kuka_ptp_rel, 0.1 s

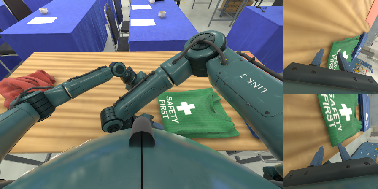R joints 89 -11 -121 102 93 -104 111, 281 -56 855, 13 -70 -70, 1 -71 70, 46. L joints 56 24 -70 83 90 -56 44, 485 -43 852, -1 -71 -71, 0 -71 71, 44. Torso joints 393. Base. Head 0 52. Camera 104 0 1314, 62 0 -79, 0 -100 0

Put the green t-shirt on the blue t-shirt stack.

R: PTP_REL {A1 -0.17, A2 -0.14, A3 -0.26, A4 -0.16, A5 -0.04, A6 -0.13, A7 0.11}
L: PTP_REL {A1 -0.25, A2 0.03, A3 0.09, A4 -0.04, A5 0.18, A6 0.33, A7 -0.37}
